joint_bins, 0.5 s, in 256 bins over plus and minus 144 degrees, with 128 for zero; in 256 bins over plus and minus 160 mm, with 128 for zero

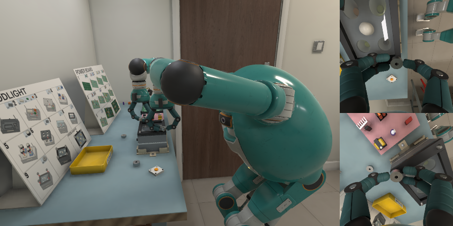R joints 131 53 -79 97 -75 92 105, 512 -59 89, 0 0 -100, -85 53 0, 25, tips 0 -21 130, 12 20 130, -12 20 131. L joints 130 59 -75 117 -72 91 -100, 421 70 89, -1 0 -100, -99 14 1, 25, tips 0 21 130, 12 -20 130, -12 -21 131. Torso joints 317. Base. Camera 437 776 365, -6 -96 -28, -100 7 -3

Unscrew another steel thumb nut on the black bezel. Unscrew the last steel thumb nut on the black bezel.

130 128 125 128 129 126 177 49 128 128 128 128 128 128 128 128 128 124 127 133 128 126 131 80 50 128 128 128 128 128 128 128 128 128 128 128 128 128
